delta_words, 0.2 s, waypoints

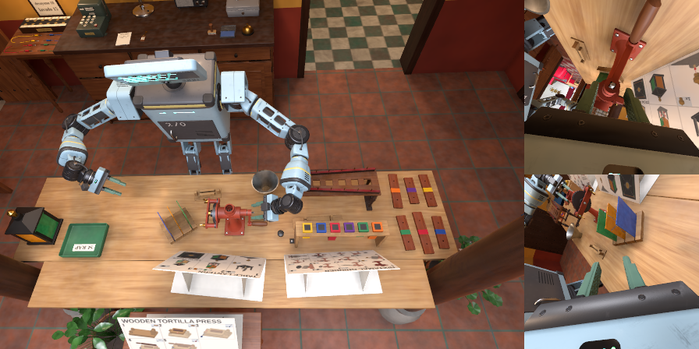R -715 1212 670, 80 58 -14, -51 53 -68, 40. L -99 1269 566, -78 62 12, 0 20 -98, 46. Base. Camera 1454, -4 86 51, 100 5 0

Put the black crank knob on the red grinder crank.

R right 0 L right 23 up 21 near 3 tipnear 3 cw 3 tipright 3 open 3 B500500500
